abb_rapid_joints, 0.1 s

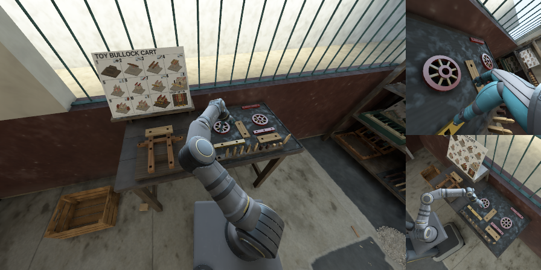R joints -52 63 -71 83 35 54 41, 572 0 860, -13 1 -99, 58 -81 -8, 77, tips 13 -6 105, 18 84 106, 3 85 105. Torso joints 480. Base. Camera 17 157 1449, 65 -2 -76, -3 -100 0
MoveAbsJ [-52.3,62.9,-71.5,83.2,34.7,53.6,40.9], vmax, fine, tool0;
g_MoveTo 77.4;
Set_thumb [12.7,-5.8,104.6];
Set_index [17.7,83.9,105.8];
Set_middle [3.3,84.6,105.0];
Set_torso [480.0];
Set_base [0.0,0.0,0.0];

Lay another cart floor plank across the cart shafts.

MoveAbsJ [-42.4,69.9,-71.8,74.7,37.4,55.4,47.7], vmax, fine, tool0;
g_MoveTo 77.0;
Set_thumb [12.8,-5.7,104.7];
Set_index [17.7,83.8,105.8];
Set_middle [3.3,84.7,105.0];
Set_torso [479.2];
